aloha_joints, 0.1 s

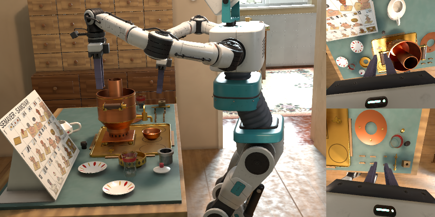R joints 102 40 -100 114 -90 81 -117, 438 -141 141, 13 3 -99, 18 -98 0, 27. L joints 111 49 -92 72 99 -107 -142, 524 363 285, 0 0 -100, 24 -97 0, 26. Torso joints 332. Base. Camera -182 1933 675, 27 -92 -28, -96 -27 -4
[1.930, 0.858, -1.601, 1.258, 1.727, -1.868, -2.474, 0.20, 1.777, 0.706, -1.744, 1.992, -1.565, 1.407, -2.042, 0.21, 0.332, 0.000, 0.000, 0.000]

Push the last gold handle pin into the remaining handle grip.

[1.931, 0.857, -1.601, 1.257, 1.727, -1.870, -2.474, 0.20, 1.740, 0.842, -1.804, 2.067, -1.638, 1.347, -2.139, 0.21, 0.331, 0.000, 0.000, 0.000]
